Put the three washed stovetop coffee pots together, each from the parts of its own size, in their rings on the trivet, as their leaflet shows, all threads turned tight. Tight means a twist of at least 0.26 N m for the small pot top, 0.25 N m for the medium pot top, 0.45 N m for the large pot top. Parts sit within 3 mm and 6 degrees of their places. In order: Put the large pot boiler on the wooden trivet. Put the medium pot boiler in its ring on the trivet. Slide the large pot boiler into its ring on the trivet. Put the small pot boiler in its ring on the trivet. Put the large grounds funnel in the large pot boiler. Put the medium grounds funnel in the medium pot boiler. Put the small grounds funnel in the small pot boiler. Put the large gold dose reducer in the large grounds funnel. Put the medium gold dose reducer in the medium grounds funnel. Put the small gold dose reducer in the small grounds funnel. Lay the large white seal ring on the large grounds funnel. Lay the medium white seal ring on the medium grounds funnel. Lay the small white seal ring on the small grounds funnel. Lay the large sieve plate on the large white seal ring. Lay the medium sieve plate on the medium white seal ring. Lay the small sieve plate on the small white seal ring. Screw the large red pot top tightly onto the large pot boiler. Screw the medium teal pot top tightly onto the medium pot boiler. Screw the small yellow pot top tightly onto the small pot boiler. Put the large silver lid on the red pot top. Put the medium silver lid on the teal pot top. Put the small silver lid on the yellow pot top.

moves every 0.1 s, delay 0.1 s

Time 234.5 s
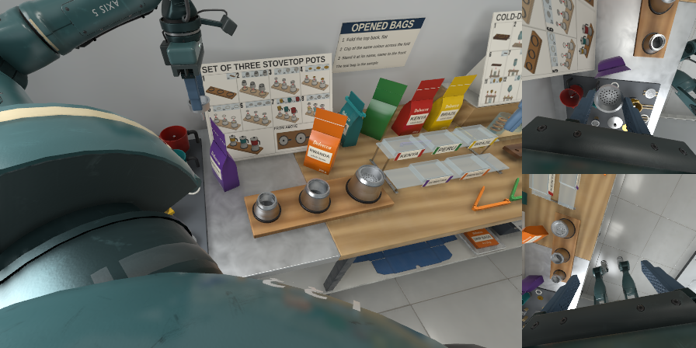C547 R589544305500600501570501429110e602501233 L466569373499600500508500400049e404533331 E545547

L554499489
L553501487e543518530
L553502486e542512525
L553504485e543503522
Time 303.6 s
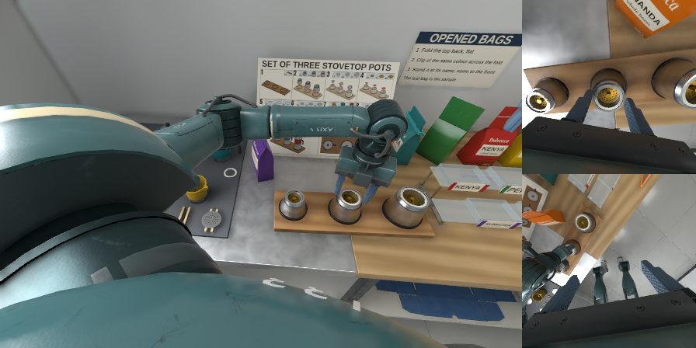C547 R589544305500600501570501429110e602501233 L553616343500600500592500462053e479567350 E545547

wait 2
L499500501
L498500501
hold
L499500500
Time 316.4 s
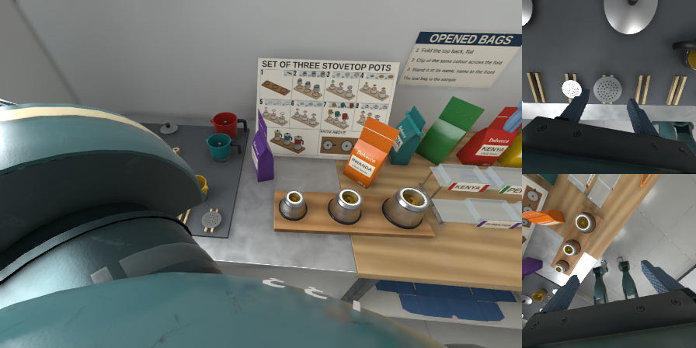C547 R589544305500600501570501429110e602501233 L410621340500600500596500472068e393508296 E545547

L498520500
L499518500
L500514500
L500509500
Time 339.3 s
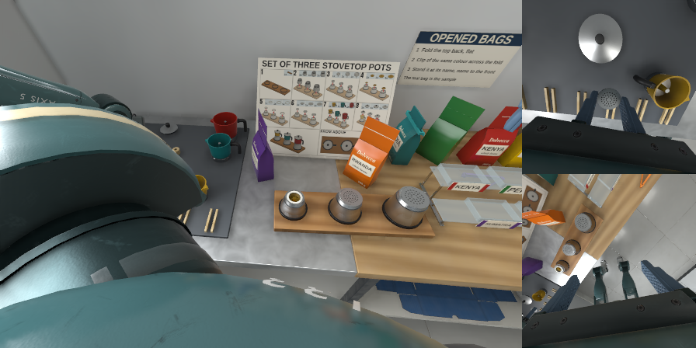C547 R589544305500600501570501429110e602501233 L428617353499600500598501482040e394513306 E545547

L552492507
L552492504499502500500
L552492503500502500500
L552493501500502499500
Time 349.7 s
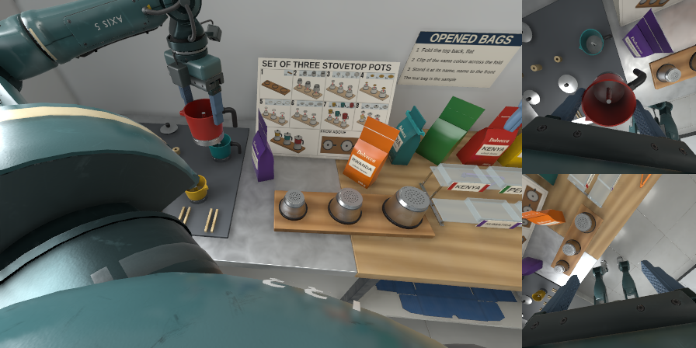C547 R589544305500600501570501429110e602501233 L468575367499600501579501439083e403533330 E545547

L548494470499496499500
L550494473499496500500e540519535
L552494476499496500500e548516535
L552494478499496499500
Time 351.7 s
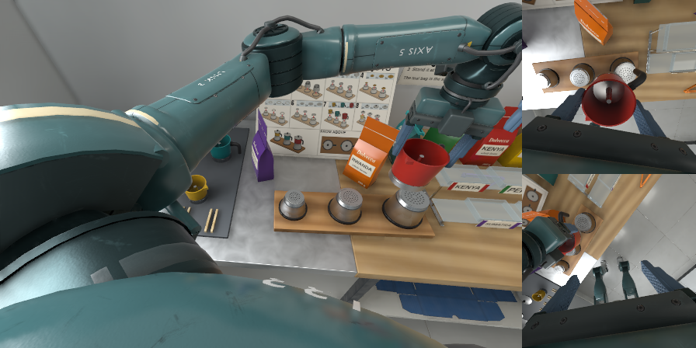C547 R589544305500600501570501429110e602501233 L580583340500600500593501463083e503536345 E545547

L528532503
L517526503
L509519503
L503511502
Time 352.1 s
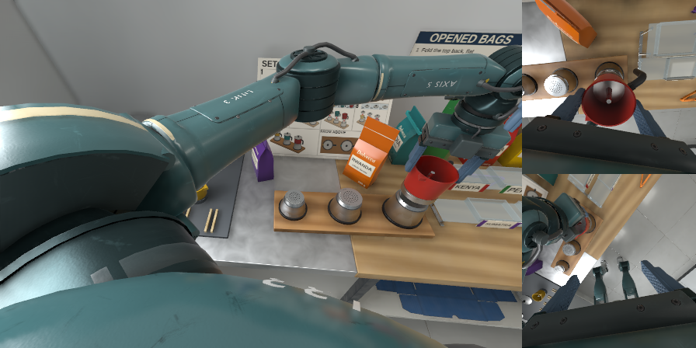C547 R589544305500600501570501429110e602501233 L591596341500600500593500463083e516542336 E545547

hold
hold
hold
L500500500
L500502500
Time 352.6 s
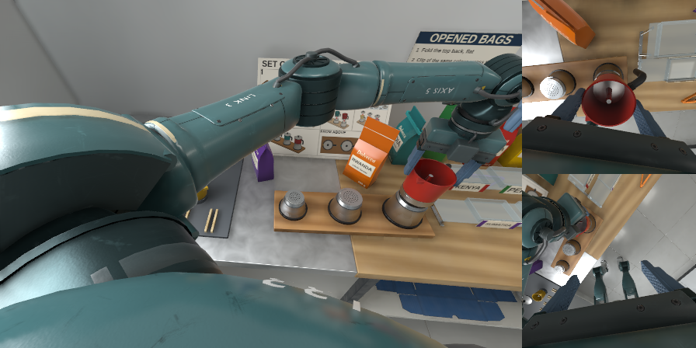C547 R589544305500600501570501429110e602501233 L591597341500600500593500463083e516542336 E545547

L499504500
L499504501
L499504501
L500504500
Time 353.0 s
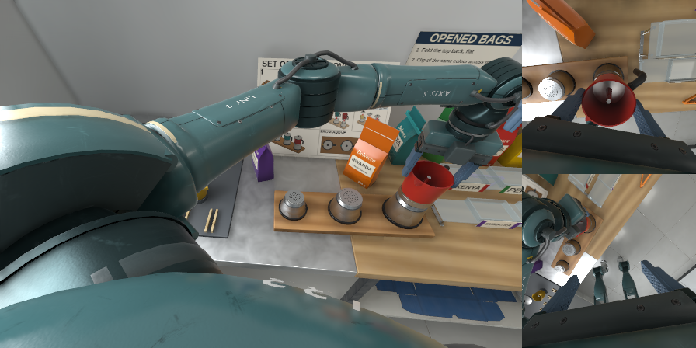C547 R589544305500600501570501429110e602501233 L591599341500600500593500463083e516543336 E545547

L500504500
L500504500
L500504500
L500503500
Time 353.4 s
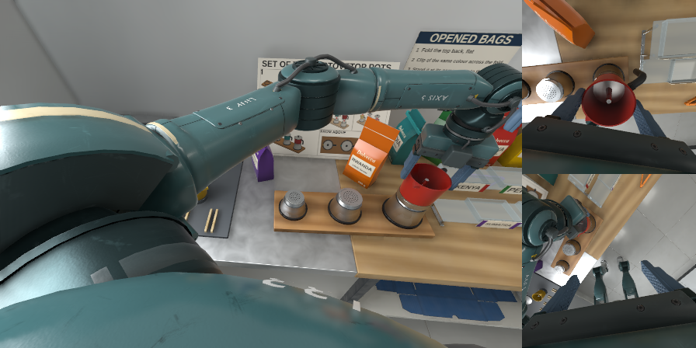C547 R589544305500600501570501429110e602501233 L591601341500600500593500463083e516544336 E545547

L500502500
hold
hold
L500502500499501500500
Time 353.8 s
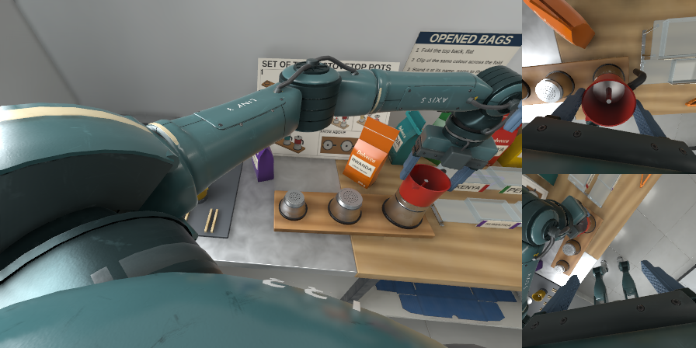C547 R589544305500600501570501429110e602501233 L591601341500600500593500463083e516544335 E545547

L500502500500510500500
L500502500500522500500
L499502500500534500500
L499502500500543500500
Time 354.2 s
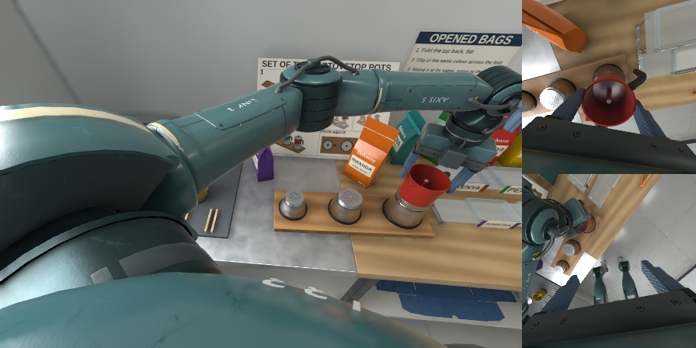C547 R589544305500600501570501429110e602501233 L591601341500600500583500444083e516544335 E545547

L499502500500547500500
L499502500501547501500
L499502500501547501500
L499503500501547501500
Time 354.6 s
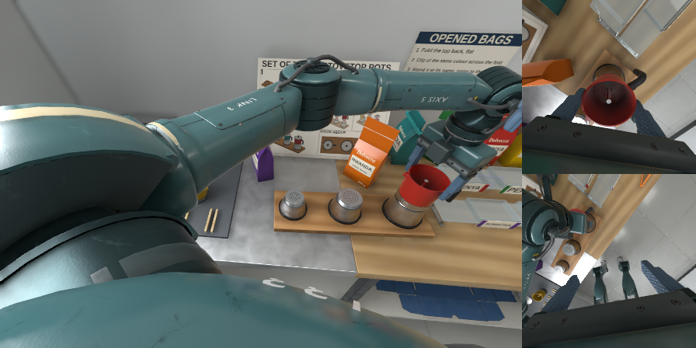C547 R589544305500600501570501429110e602501233 L591601341500600500530500405083e516544335 E545547

L499502501501547501500
L499502501501547501500
L498503501501547501500
L498503501502547500500
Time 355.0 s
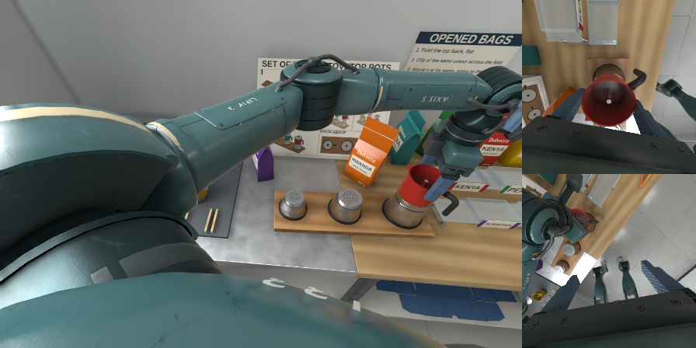C547 R589544305500600501570501429110e602501233 L591601341500600499462499407083e516544335 E545547

L498502501502547500500
L499503502502547501500
L500503502502547501500
L499503501502547500500
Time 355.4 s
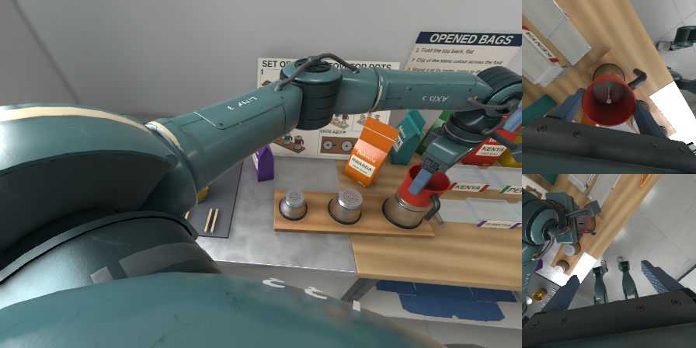C547 R589544305500600501570501429110e602501233 L591602341500600499412499453083e516544335 E545547

L499502502501547500500
L500503502501547500500
L500503501501547500500
L500502501501547500500
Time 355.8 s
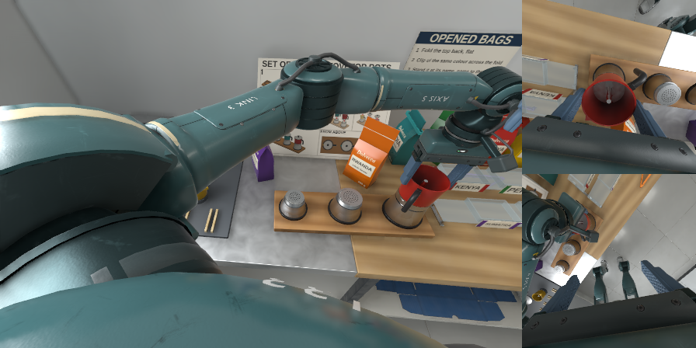C547 R589544305500600501570501429110e602501233 L591602341499600500402499520083e516543335 E545547

L499502501501547500500
L499502501501547500500
L499502501501544500500
L500503501501538500500
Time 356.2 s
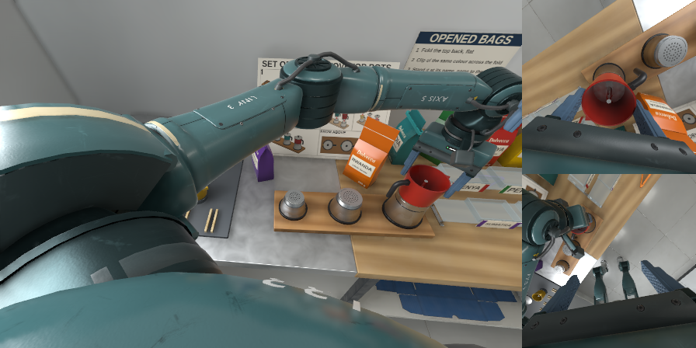C547 R589544305500600501570501429110e602501233 L591602341500600500443500582083e516543336 E545547

L500503501501527500500
L499502501501514500500
L499502501
hold
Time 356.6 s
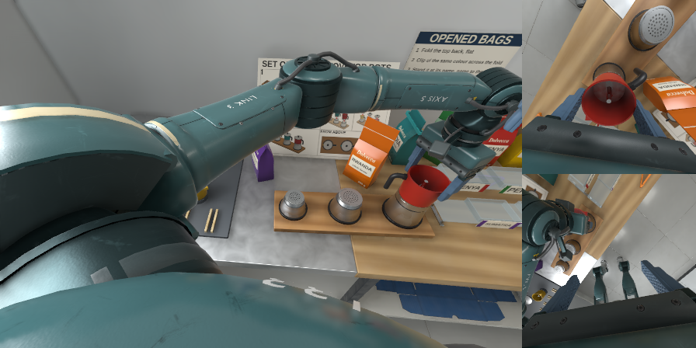C547 R589544305500600501570501429110e602501233 L591602341500600500465500594083e516543336 E545547

hold
L500501500500500500513
L499500501500500501500
L500493501500498501500
L501486500500495500500
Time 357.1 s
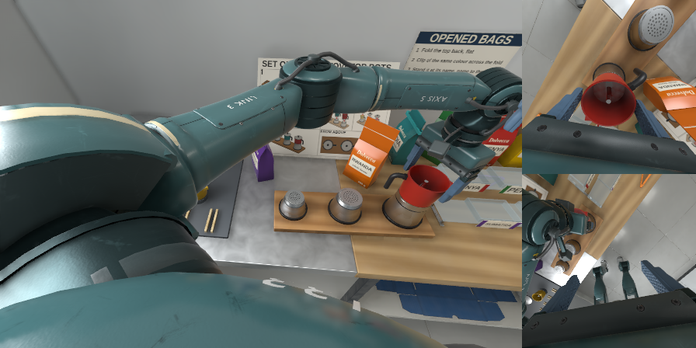C547 R589544305500600501570501429110e602501233 L591602341500600500465500594095e516543335 E545547

L501483500500490500500
L500485500500483500500
L500490500499468500500
L500496500499453500500
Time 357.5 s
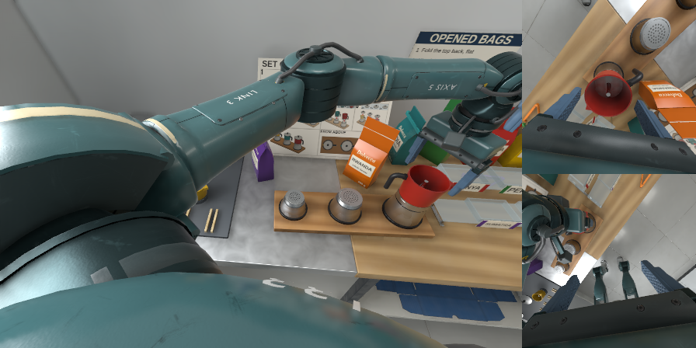C547 R589544305500600501570501429110e602501233 L591596341499600500451500587096e516540335 E545547

L500499500500446500500
L500500500500445500500
L500500500499445500500
L500500500499444499500
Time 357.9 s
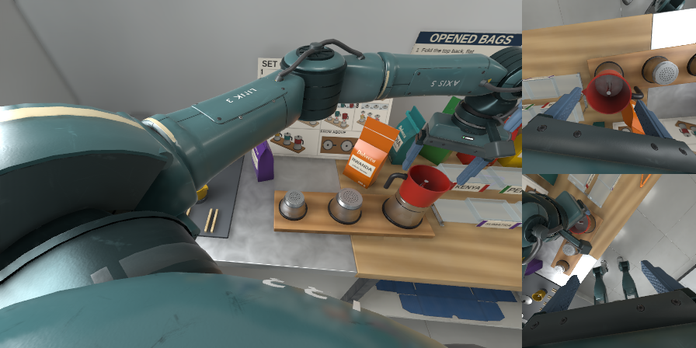C547 R589544305500600501570501429110e602501233 L591595341499600500402499521096e516539335 E545547

L500501500500445500500
L500500500500445500500
L500500500499444500500
L500500500499445499500
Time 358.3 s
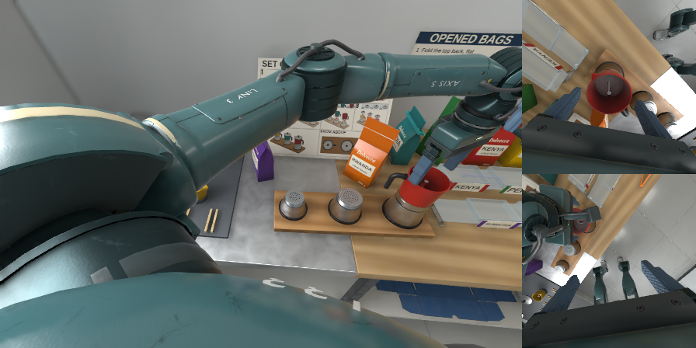C547 R589544305500600501570501429110e602501233 L591595341499600500412499452096e517539335 E545547

L500500500500445500500
L500500500500444500500
L500500500500444500500
L500500500499445499500
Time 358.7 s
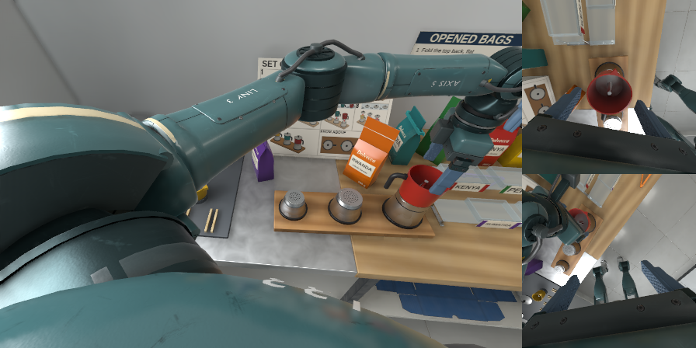C547 R589544305500600501570501429110e602501233 L591595341499600500476500403096e516539335 E545547

L500500500499445499500
L500500500499445500500
L500500500500445500500
L500500500500445500500
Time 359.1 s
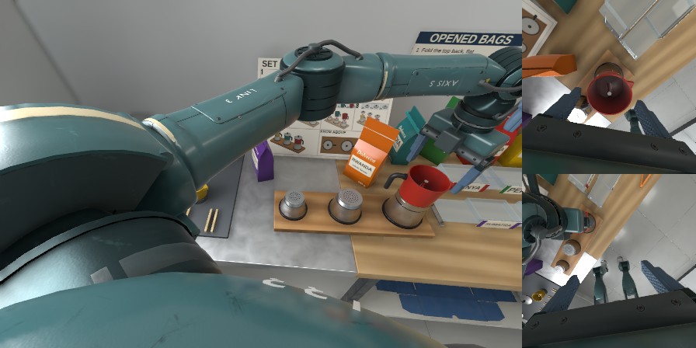C547 R589544305500600501570501429110e602501233 L591595341499600499563500422096e516540335 E545547

L500500500499445500500
L500500500499445500500
L500500500499445500500
L500501500500448500500
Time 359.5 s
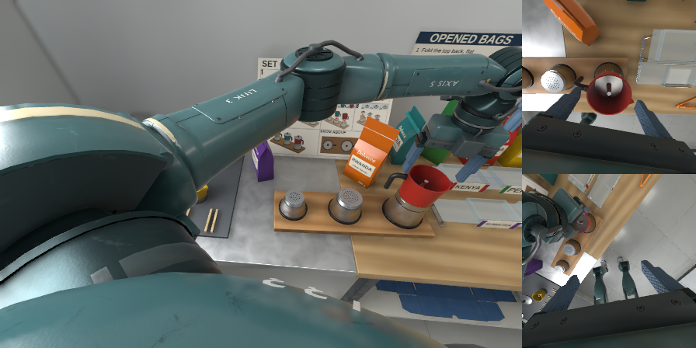C547 R589544305500600501570501429110e602501233 L591595341499600499600501493096e516540335 E545547

L500502500500462500500
L500505500500479500500
L500510500500490500500
L500516500500494500500
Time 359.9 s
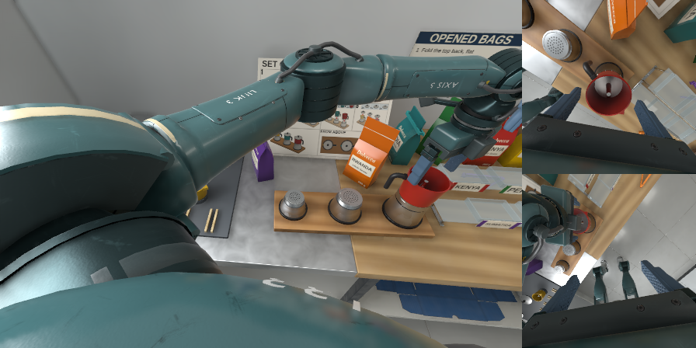C547 R589544305500600501570501429110e602501233 L591596341499600500592501538096e516540335 E545547

L500518500
L500516500
L500510500
L500505500500500500460
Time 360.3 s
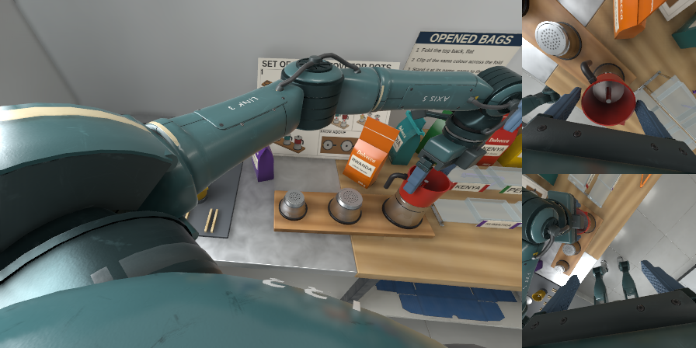C547 R589544305500600501570501429110e602501233 L591602341499600500590501543096e516544335 E545547

L500501500500500500460
L500500500500500500460
L500500500500500500460
L500500500500500500490
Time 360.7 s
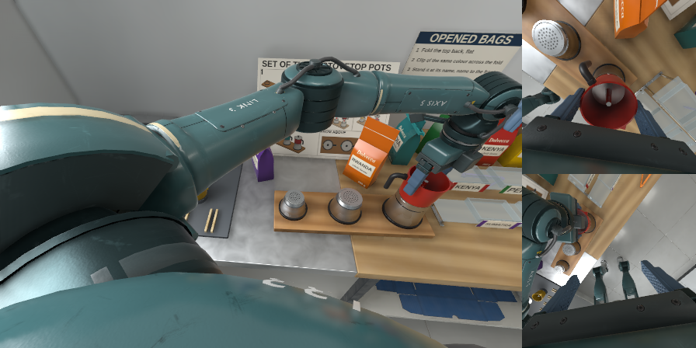C547 R589544305500600501570501429110e602501233 L591604341499600500590501543084e516544335 E545547

L500500500500500500490
L500500500500500500490
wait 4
L500501500500506500500
L500502500500516500500
L500503500500528500500
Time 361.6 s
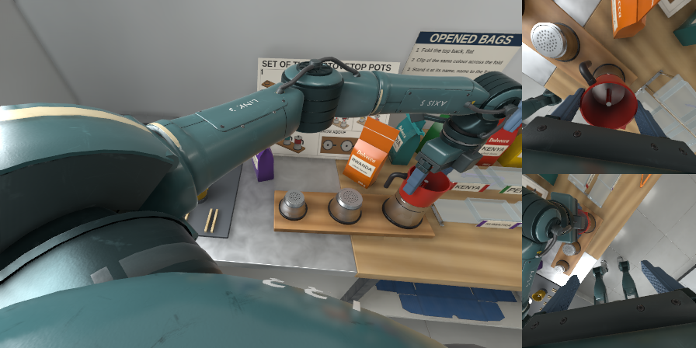C547 R589544305500600501570501429110e602501233 L591604341499600500593501537083e517544335 E545547

L500504500500539500500
L500504499501545500500
L500504499501547500500
L500504500500547500500
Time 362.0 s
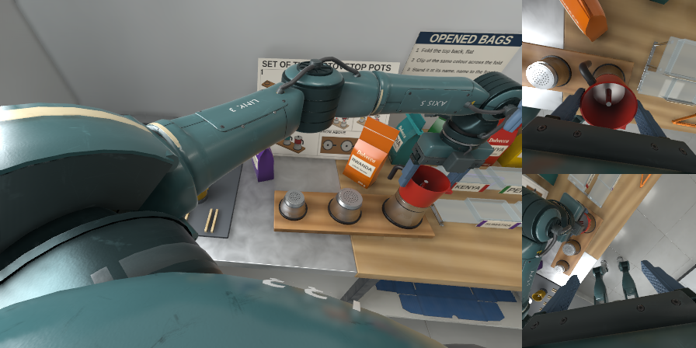C547 R589544305500600501570501429110e602501233 L591604341500600500596500472083e517544335 E545547

L500504499500547500500
L500503499501547500500
L500503499501547500500
L500503499501548500500
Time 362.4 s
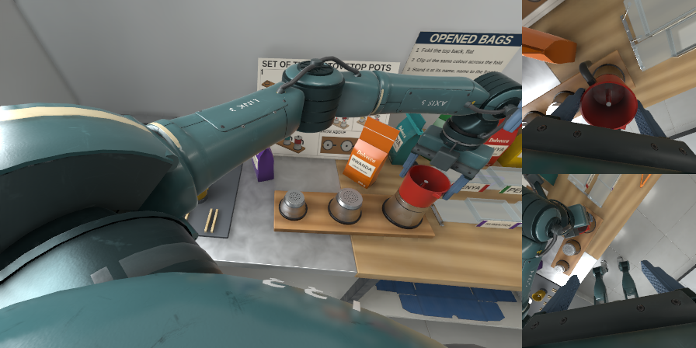C547 R589544305500600501570501429110e602501233 L591604341500600499563500423083e517544335 E545547

L499504499501548501500
L499503500501547501500
L499503500501547501500
L499504500501548500500
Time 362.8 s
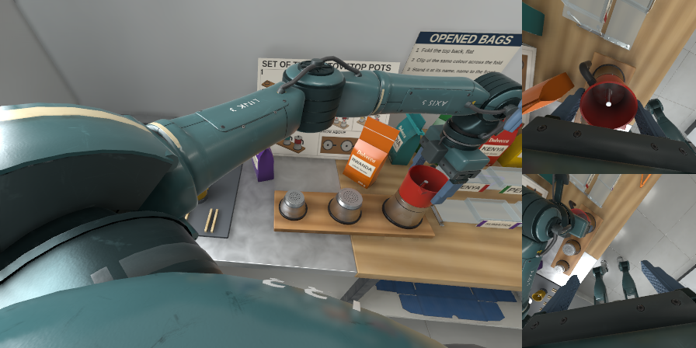C547 R589544305500600501570501429110e602501233 L591604341500600499499499400083e517544335 E545547

L499504500502547500500
L499503500502547500500
L499504501502547500500
L499504501502547500500
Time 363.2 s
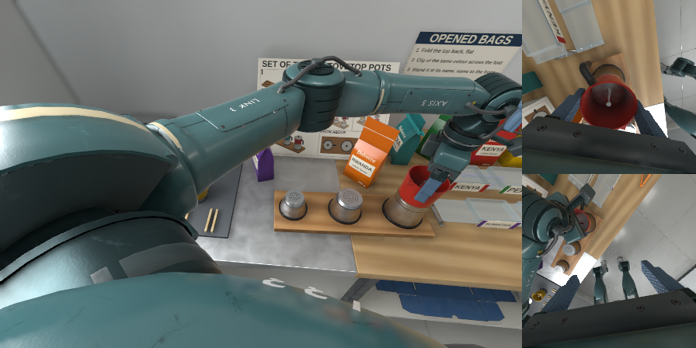C547 R589544305500600501570501429110e602501233 L591604340499600499435498424083e517544335 E545547

L500504501502548500500
L500504501501548500500
L500504501501547499500
L500503501501547499500
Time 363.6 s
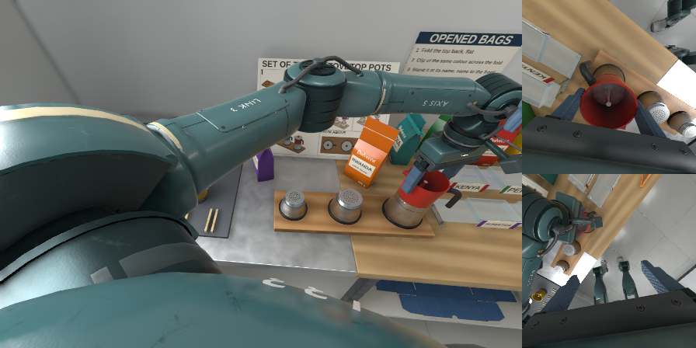C547 R589544305500600501570501429110e602501233 L591604340498600499400498492083e517544335 E545547

L500504501501547499500
L500503501501547499500
L500503501500547499500
L500503501500547499500
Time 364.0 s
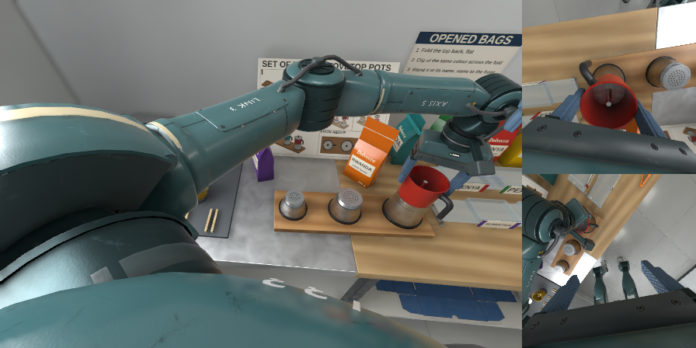C547 R589544305500600501570501429110e602501233 L591604341499600500413499550083e517544335 E545547

L500504500500545499500
L500504500500539500500
L500504500500529500500
L500503500500515500500
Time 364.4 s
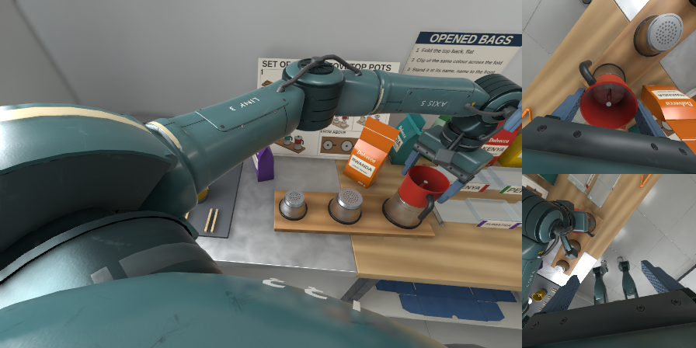C547 R589544305500600501570501429110e602501233 L591604341499600500458499591083e517544335 E545547

hold
hold
L500500500499500499513
L500499500
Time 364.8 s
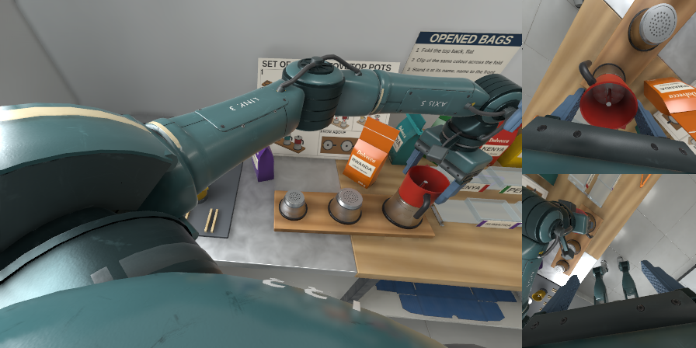C547 R589544305500600501570501429110e602501233 L591604341499600500465500594084e517543335 E545547

L500489500499496499500
L501479500500491500500
L501478501500484500500
L500483500499475500500
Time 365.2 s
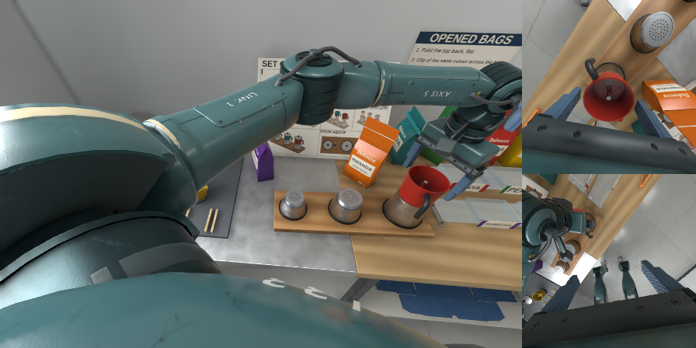C547 R589544305500600501570501429110e602501233 L591599341500600500456500590096e516541336 E545547

L499491501499460500500
L500496500499448500500
L500499500499442500500
L500500500499441500500
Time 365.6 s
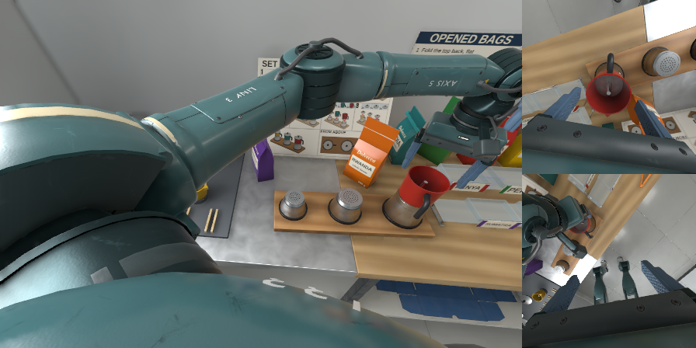C547 R589544305500600501570501429110e602501233 L591595341500600499411500547096e516539336 E545547

L500501500499441500500
L500501500499441500500
L500500500499441500500
L500500500499441500500
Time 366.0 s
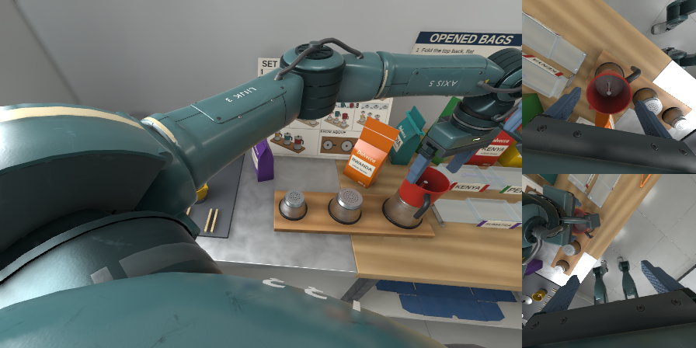C547 R589544305500600501570501429110e602501233 L591595341500600499408500462096e516539336 E545547

L500500500499441500500
L500500500499441500500
L500500500499441500500
L500500500499441500500
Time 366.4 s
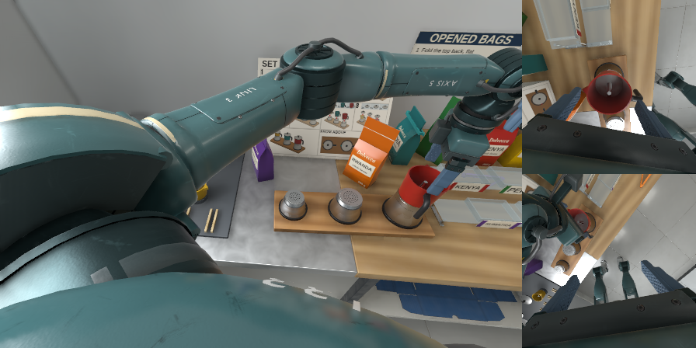C547 R589544305500600501570501429110e602501233 L591595341500600499470499405096e516539336 E545547

L500500500499441500500
L500500500499441500500
L500500500499441500500
L500500500499441500500
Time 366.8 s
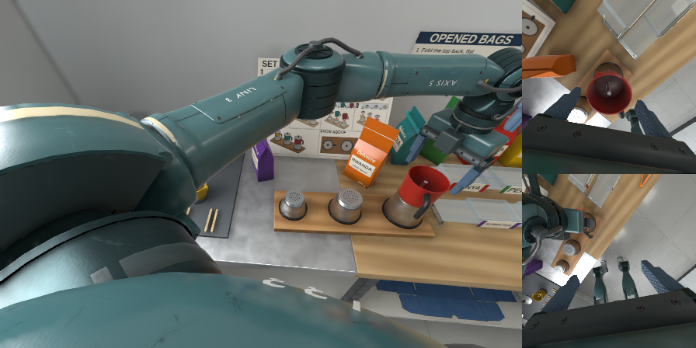C547 R589544305500600501570501429110e602501233 L591595341500600499554499416096e516539336 E545547

L500500500499441500500
L500501500499443500500
L500502500499451500500
L500505500500463501500
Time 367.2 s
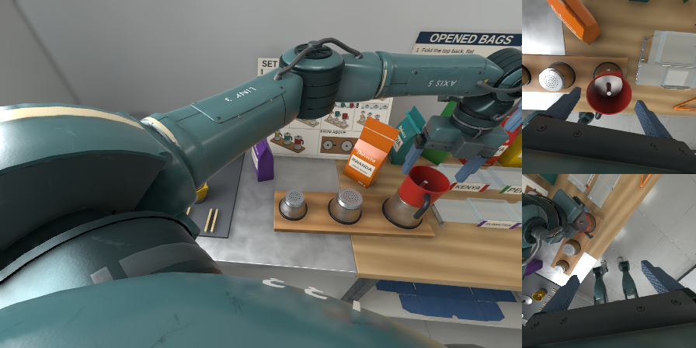C547 R589544305500600501570501429110e602501233 L591595341501600499599499485096e516539336 E545547

L500510500500475501500
L500516499500485500500
L500518500500493500500
L500516501
